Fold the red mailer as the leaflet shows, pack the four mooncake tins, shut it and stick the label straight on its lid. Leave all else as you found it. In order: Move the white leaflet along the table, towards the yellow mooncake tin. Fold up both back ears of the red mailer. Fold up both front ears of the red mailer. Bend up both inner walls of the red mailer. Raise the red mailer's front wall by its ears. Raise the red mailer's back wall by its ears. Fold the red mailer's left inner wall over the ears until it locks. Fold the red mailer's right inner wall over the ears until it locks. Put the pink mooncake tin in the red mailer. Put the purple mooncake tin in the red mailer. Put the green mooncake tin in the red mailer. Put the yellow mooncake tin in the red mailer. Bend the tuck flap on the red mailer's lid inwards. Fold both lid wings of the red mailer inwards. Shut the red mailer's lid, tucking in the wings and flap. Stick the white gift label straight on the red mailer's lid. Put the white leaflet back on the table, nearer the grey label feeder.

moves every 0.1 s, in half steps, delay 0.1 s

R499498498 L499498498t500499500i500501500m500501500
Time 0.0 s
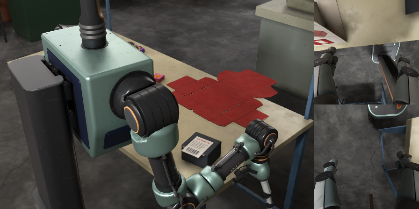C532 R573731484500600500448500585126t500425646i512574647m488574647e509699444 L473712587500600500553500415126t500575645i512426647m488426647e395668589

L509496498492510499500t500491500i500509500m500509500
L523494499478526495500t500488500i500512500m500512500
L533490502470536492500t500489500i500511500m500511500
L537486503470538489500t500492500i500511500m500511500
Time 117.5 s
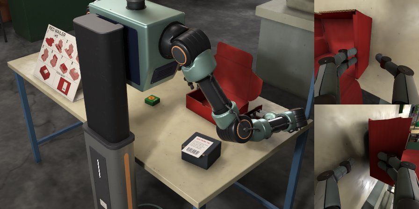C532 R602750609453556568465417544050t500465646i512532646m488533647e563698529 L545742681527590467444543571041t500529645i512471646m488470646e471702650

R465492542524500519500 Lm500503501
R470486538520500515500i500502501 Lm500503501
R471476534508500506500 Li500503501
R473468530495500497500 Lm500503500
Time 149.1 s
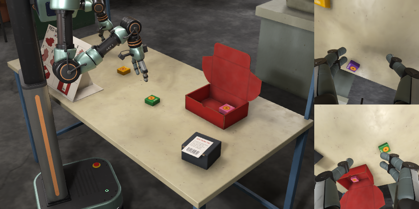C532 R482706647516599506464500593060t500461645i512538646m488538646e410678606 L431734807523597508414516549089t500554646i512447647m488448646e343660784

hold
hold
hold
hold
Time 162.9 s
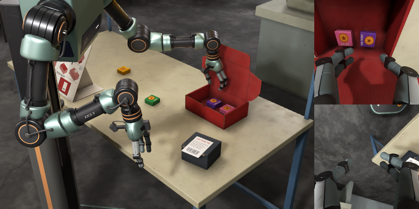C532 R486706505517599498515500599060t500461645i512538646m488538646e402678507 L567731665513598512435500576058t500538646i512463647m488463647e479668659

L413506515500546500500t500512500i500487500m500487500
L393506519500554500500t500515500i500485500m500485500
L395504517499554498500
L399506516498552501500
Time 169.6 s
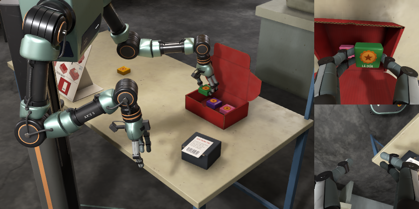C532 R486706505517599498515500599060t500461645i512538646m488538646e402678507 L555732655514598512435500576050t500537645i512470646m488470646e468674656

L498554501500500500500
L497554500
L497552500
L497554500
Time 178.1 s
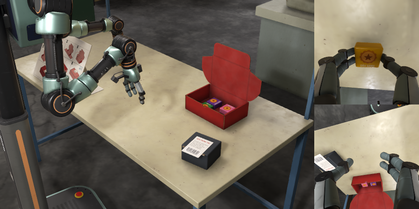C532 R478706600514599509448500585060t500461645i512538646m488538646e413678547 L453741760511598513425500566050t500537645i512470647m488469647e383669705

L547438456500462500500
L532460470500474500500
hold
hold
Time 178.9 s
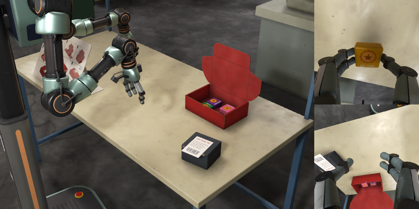C532 R478706600514599509448500585060t500461645i512538646m488538646e413678547 L460731753509599515413500549050t500537645i512470647m488469647e388669700

B505487493
B508477488
B512468483
B515459479
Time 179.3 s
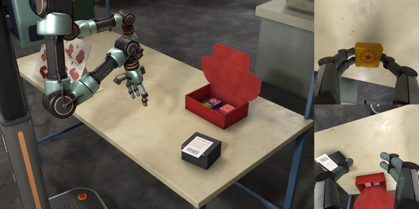C532 R482706593515599508450500587060t500461645i512538646m488538646e416678543 L469731747509599514415501552050t500537645i512470647m488469647e395669697

B517452475
B518446471
B520442469
B521438467
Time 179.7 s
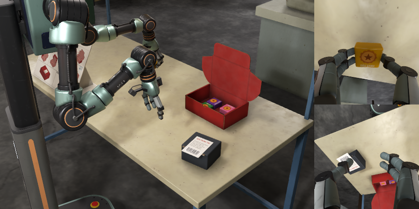C532 R499706569515599507457500590060t500461645i512538646m488538646e427678526 L497731723510599514419500559050t500537645i512470647m488469647e417669681

B522436466
B522435465
B521437467
B520439468
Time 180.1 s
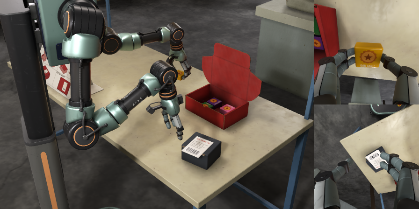C532 R516707536516599506467500594060t500461645i512538646m488538646e440678501 L530731690511599513425500567050t500537645i512470647m488469647e446669656

B520441469
B518449472
B516454475
B514461479
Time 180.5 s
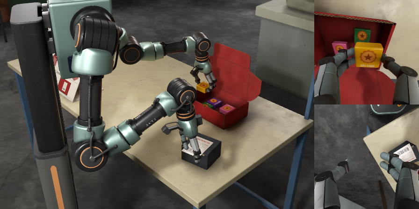C532 R528707506516599505476500597060t500461645i512538646m488538646e449678478 L556730658512598512432500573050t500537645i512470647m488469647e470669632

B511469484
B508478488
B504487493
hold
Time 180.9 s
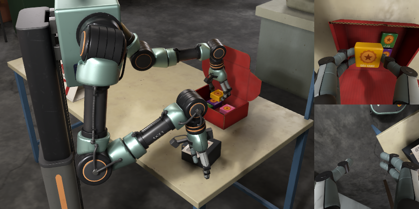C532 R533707490516599504480499598060t500461645i512538646m488538646e453678464 L568730641513598512435500576050t500537645i512470647m488469647e482669617

hold
hold
hold
hold
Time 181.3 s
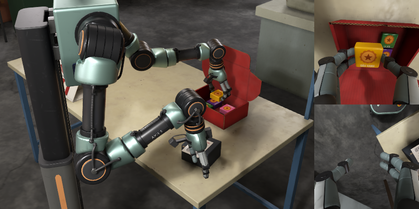C532 R532706491517599503480500598060t500461645i512538646m488538646e453678464 L567731642513598511435500576050t500537645i512470647m488469647e483669616

hold
hold
hold
hold
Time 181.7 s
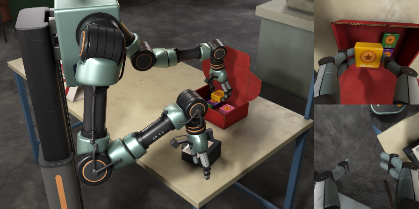C532 R533707491516599504480500598060t500461645i512538646m488538646e454678463 L568730641513598511435500576050t500537645i512470647m488469647e483669616

hold
L497522500
L499546498
L499556498
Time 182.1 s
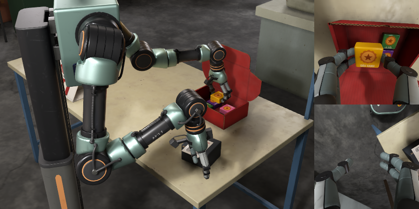C532 R533706491517599503480500598060t500461645i512538646m488538646e453678463 L568734641513599511435500576050t500537645i512470647m488469647e483669616

L499552498
L497552500
L498554501
L498554501
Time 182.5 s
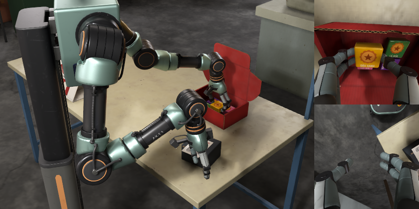C532 R533706491517599503480500598060t500461645i512538646m488538646e454678463 L568745641513599511435500576050t500537645i512470647m488469647e485667615

L499548498
L497530497
hold
hold
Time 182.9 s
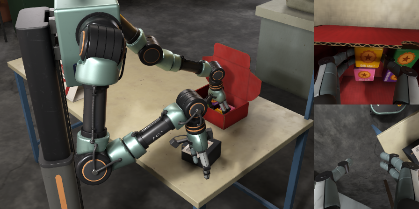C532 R533706491517599503480500598060t500461645i512538646m488538646e453678463 L568756641513599511435500576050t500537645i512470647m488469647e491663616

hold
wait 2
Lt500491499i500507499m500507499
L500494500t500499500i500501500m500501500
L500478500500498500500t500502500i500499500m500499500
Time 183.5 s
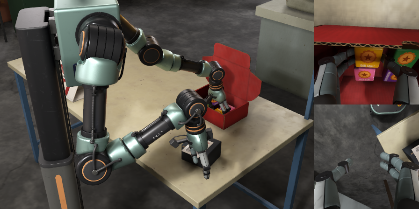C532 R533706491517599503480500598060t500461645i512538646m488538646e453678463 L568755641513599511435500576051t500537645i512469647m488469647e491663616

L499458498t500502500i500497500m500497500
L496434498t500502500
L494416499
L497408500t500499500i500496500m500496500
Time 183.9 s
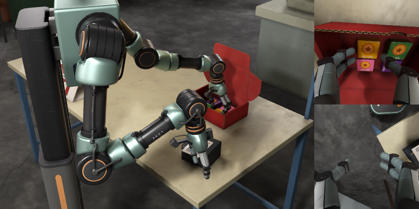C532 R533706491517599503480500598060t500461645i512538646m488538646e453678463 L568745640513598511435500576056t500540646i512467647m488467647e486667615

L498414501t500498500
L498448501
hold
L497498500
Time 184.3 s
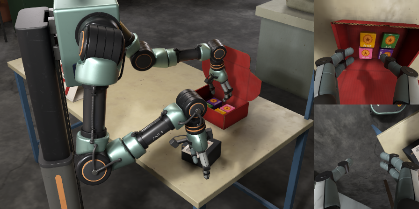C532 R533706491517599503480500598060t500461645i512538646m488538646e454678463 L568731641513598511435500576058t500539646i512463647m488463647e483669615

hold
R503498503503502500500t500501500i500499500m500499500 L497494497499502498500
R533494517511506504500 L496476485489504496500
R564488530522512508500 L495458473478506492500
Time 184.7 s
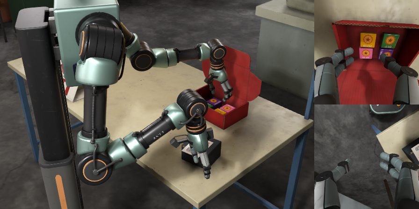C532 R534706492516599505481498598059t500461646i512538646m488538647e454678463 L568730640514599510435502576058t500539646i512463647m488463647e483669615

R579486538527514511500 L499452467472506492500
R581486541527514511500 L497452466470508492500
R580486540528514508500 L496450467471508490500
R579484541529516510500 L493448467471508490500
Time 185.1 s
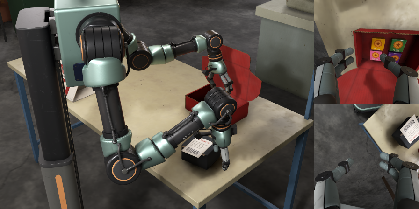C532 R551704500510597523492478597058t500462646i512537646m488537647e474679464 L568720632520597489440521577058t500539646i512463647m488463647e479670619

R576486538529516510500 L493448467472506492500
R577486540528516508500 L495450465471506493500
R580486540528516508500 L496450464470508492500
R577488540528514508500 L496452467471508490500
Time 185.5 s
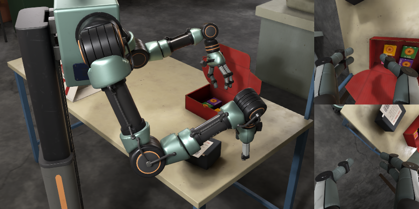C532 R569701509507591542506458590058t500462646i512537646m488537647e491676467 L567709624525591467446541573058t500539646i512463647m488463647e477670624

R577488540528514508500 L496452467471508490500
R573486538528514508500 L496452467472508492500
R544490521517510504500 L496470480483504496500
R514496507
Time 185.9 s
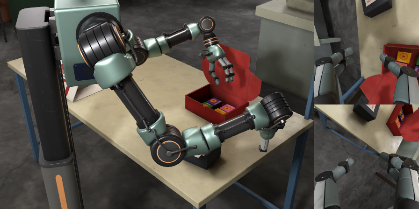C532 R585698518506581558518442579058t500462646i512537646m488537647e504670471 L567699617528581449453558566058t500539646i512463647m488463647e475669628

hold
hold
hold
hold
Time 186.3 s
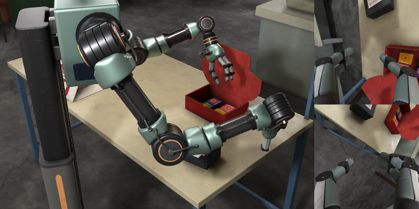C532 R586698518506581559519441579058t500462646i512537646m488537647e506670472 L566698617528581448453559566058t500539646i512463647m488463647e475669628

hold
L499500498
hold
L497498500
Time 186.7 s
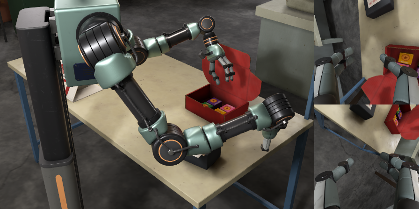C532 R586698518506581559519441579058t500462646i512537646m488537647e505670472 L567699617528581448453559566058t500539646i512463647m488463647e475669628

hold
hold
B501500503
B505501513
B511503528
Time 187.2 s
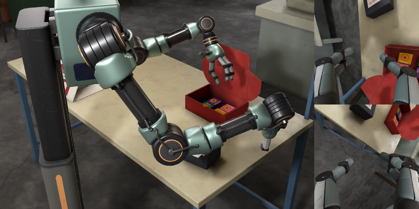C532 R586698519506581559518441579058t500462646i512537646m488537647e506670472 L566698618528581448452559566058t500539646i512463647m488463647e475669629

B517506543
B522507555
B525508563
B528509569
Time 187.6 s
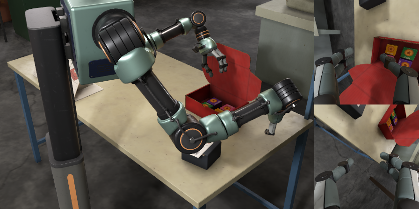C532 R593698539499580559509441580058t500462646i512537646m488537647e519670484 L562698635534581452445558560058t500539646i512463647m488463647e470669636

B528510572
B527510570
B526509567
B523508560
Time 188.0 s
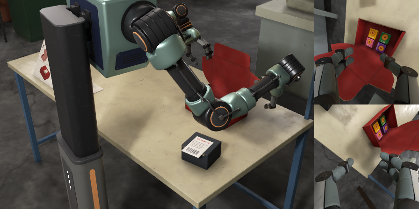C532 R601699580486581558492441580058t500462646i512537646m488537647e540670510 L550699667543581460434558546058t500539646i512463647m488463647e459669648

B519506551
B515505538
B510503525
hold
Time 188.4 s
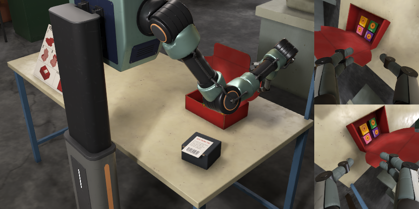C532 R599699613477581554479441578058t500462646i512537646m488537647e551670531 L535699690549581468427559535058t500539646i512463647m488463647e449669655

hold
R499496493
hold
hold
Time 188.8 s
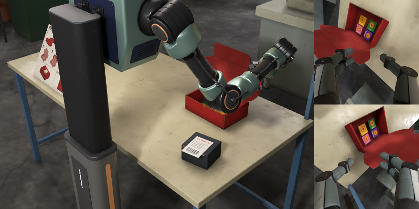C532 R599698613477581554478441578058t500462646i512537646m488537647e552670533 L534698690550581468427559534058t500539646i512463647m488463647e448669655

hold
hold
hold
hold
